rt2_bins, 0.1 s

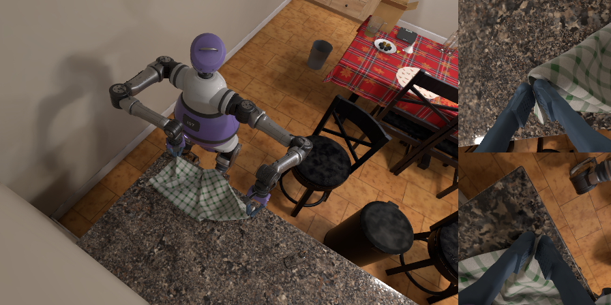R 378 69 43, -1 0 -100, -71 71 1, 2. L 471 551 146, 42 8 -91, 2 -100 -7, 2. Camera 927 593 1249, -50 -21 -84, -54 84 11

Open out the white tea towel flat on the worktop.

0 129 127 146 138 124 121 255 126 129 139 128 122 128 255
